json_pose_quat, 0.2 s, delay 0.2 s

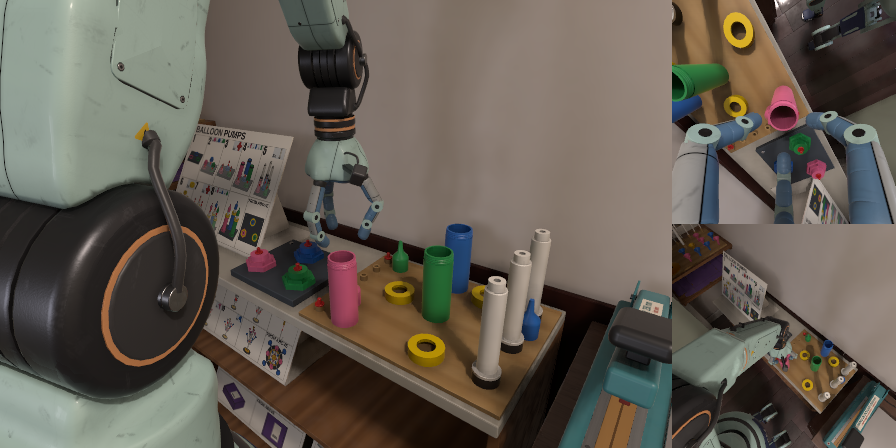R 321 217 182, 0 1 -100, -68 73 1, 58, tips 0 -37 147, 32 18 147, -32 18 147. Base. Camera -22 -268 448, 52 75 -40, 81 -59 -5
{"arm": {"position": [0.321, 0.217, 0.182], "rotation": [0.000, -0.364, 0.931, 0.003], "gripper": 0.058, "thumb": [0.000, -0.037, 0.147], "index": [0.032, 0.018, 0.147], "middle": [-0.032, 0.018, 0.147]}, "base": [0.000, 0.000, 0.000]}

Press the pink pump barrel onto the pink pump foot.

{"arm": {"position": [0.321, 0.216, 0.172], "rotation": [0.000, -0.364, 0.931, 0.001]}}
